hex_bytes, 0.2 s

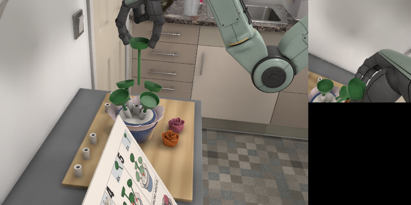R -23 291 783, -2 100 1, -94 -2 34, 48, tips 20 22 148, 31 89 150, 9 90 150, -13 52 67. Camera 603, 3 52 85, 100 -5 0

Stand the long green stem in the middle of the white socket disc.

89E7EC981800800800B54800800800800800800800800800800800800
